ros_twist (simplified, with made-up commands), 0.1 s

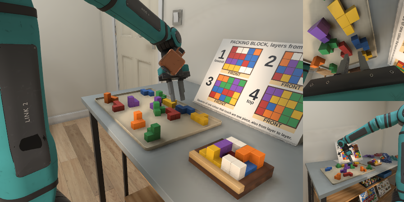R 565 -49 66, -22 -41 -88, 88 -48 0, 27. Camera -19 -463 321, 68 64 -35, 68 -73 0

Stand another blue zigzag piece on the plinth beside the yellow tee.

twist: {linear: {x: 0.067, y: 0.096, z: -0.001}, angular: {x: -0.44, y: 0.17, z: 0.40}}
gripper: {position: 0.027}
